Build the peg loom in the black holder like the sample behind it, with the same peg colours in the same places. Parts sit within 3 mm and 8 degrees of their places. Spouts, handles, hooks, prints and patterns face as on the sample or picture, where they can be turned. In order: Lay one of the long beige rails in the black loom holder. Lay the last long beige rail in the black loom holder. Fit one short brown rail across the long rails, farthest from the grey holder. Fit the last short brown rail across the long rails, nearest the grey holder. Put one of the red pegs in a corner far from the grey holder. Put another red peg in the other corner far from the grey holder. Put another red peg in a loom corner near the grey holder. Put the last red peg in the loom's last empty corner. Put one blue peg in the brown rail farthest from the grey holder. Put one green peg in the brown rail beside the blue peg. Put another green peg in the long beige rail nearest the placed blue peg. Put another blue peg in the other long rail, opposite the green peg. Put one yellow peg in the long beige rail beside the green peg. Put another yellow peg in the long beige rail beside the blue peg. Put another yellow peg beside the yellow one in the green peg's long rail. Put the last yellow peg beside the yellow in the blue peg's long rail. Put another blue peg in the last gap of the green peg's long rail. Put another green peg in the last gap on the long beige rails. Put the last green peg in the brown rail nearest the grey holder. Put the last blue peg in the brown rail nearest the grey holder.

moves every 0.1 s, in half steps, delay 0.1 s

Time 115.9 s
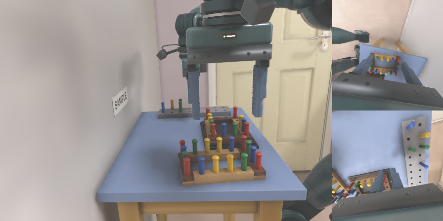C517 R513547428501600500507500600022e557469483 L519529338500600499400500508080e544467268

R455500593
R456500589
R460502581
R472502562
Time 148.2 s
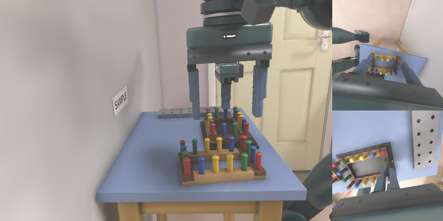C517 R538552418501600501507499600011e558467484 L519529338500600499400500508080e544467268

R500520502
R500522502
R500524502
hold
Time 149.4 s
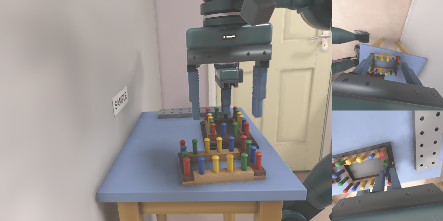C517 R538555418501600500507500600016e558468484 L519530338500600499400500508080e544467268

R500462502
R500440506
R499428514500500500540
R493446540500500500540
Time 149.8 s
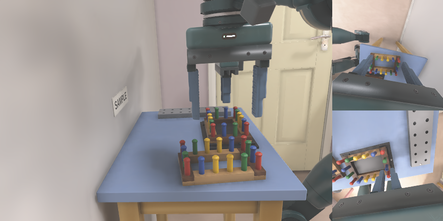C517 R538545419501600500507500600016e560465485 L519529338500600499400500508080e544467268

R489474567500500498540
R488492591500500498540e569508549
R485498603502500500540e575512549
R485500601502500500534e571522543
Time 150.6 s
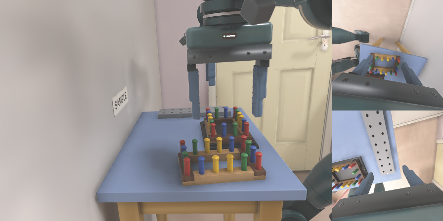C517 R533539453501600500507500600080e586468502 L519529338500600499400500508080e544467268

R498500506
hold
hold
hold
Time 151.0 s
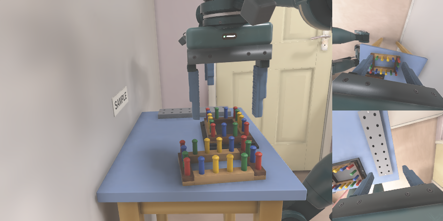C517 R532539454501600500507499600080e588468503 L519530338500600499400500508080e544467268

hold
hold
hold
hold
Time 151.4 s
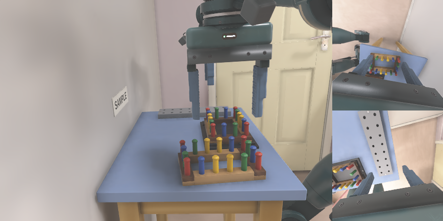C517 R532539454501600501507499600080e587468503 L519530338500600499400500508080e544467268

hold
hold
hold
hold
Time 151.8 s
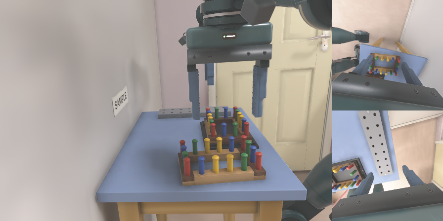C517 R533539454501600501507499600080e587468503 L519530338500600499400500508080e544467268

done
